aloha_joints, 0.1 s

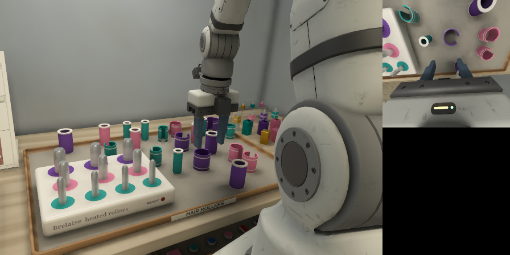R joints 28 20 128 0 32 -17, 417 -187 109, 1 0 -100, -19 -98 0, 54. Torso joints 512. Camera -19 276 376, 69 -63 -35, -66 -75 7
[0.483, 0.348, 2.232, 0.000, 0.552, -0.291, 0.49, 0.512]

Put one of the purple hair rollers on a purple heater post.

[0.522, 0.332, 2.263, 0.002, 0.537, -0.331, 0.49, 0.512]
